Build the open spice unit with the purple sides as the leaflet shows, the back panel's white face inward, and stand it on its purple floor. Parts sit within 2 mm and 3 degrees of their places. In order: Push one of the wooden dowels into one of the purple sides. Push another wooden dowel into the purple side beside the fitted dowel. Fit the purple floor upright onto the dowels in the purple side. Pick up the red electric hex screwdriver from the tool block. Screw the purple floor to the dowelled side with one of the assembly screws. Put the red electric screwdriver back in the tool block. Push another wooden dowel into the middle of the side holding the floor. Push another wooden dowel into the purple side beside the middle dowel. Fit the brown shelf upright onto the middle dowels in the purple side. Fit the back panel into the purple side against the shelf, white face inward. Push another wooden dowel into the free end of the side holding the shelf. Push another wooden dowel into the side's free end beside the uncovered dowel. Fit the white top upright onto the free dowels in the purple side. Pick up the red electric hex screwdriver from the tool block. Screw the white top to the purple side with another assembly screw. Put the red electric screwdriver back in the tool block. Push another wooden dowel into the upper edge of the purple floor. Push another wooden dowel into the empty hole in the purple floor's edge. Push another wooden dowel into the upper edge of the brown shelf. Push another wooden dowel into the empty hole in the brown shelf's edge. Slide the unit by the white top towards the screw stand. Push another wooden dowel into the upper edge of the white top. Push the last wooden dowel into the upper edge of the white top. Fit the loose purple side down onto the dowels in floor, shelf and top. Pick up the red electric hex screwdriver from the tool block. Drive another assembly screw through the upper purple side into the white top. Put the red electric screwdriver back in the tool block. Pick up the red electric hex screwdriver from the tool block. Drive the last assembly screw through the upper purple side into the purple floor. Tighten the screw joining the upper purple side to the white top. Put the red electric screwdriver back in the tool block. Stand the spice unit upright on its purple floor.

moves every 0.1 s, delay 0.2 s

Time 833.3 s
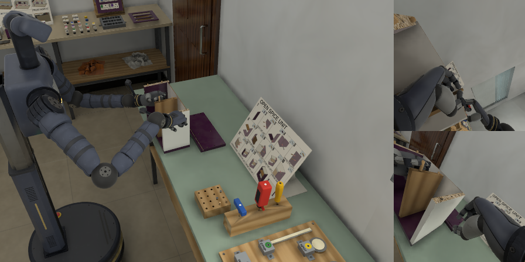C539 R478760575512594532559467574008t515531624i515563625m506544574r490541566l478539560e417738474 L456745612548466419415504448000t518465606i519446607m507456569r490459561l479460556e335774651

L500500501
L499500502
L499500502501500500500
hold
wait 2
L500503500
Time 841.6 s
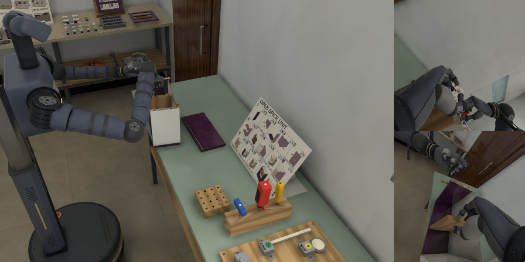C539 R446744620500600500512500599008t515531624i515563625m506544574r490541566l479539560e437725523 L428730661548467419415504448011t518471606i518434608m506457574r491460566l478460559e306752685

R499518496
hold
hold
R500499499497499500500t500494500i499507502
R501482498498499499500t500489500i499515502
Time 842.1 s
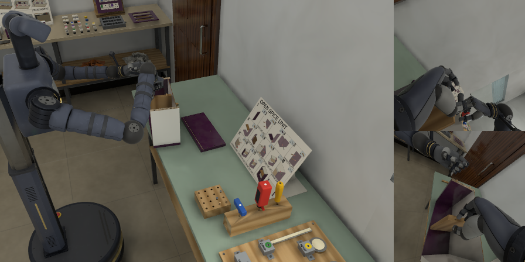C539 R446745620500600501512499599008t515530624i515563624m506544574r490541566l479539560e437727523 L428730660548467419415505448011t518471606i518434608m506457574r491460566l478460559e306753685

R505475490500495495500i500514501
R508479477501491492500i500506499
R511490466501488490500i500499499
R513498462500486489500
R515502462500485489500e496499461
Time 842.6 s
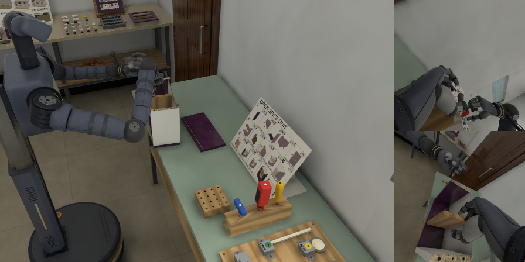C539 R448737614508600501502499600025t515520624i515576626m506544574r490541566l479539560e438723519 L428730661548467419415504448011t518471606i518434608m506457574r491460566l478460559e306753685

R514505465500486489500
R512513475500490492500
R509520487500495496500
R506514496500498499500
hold
